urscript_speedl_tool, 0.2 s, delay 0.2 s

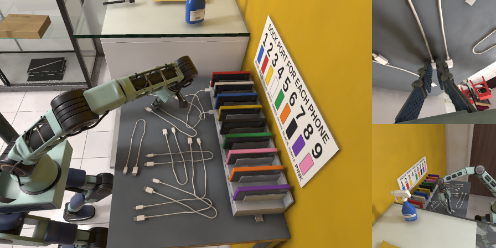R -90 777 706, -38 88 27, -58 0 -82, 11. Base. Camera 802, 3 79 61, 100 -4 0

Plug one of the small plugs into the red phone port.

speedl(in_tool([-0.008, 0.000, -0.017, 0.00, 0.00, 0.00]), a=5)
rq_move(255)
set_base([0.000, 0.000, 0.00])
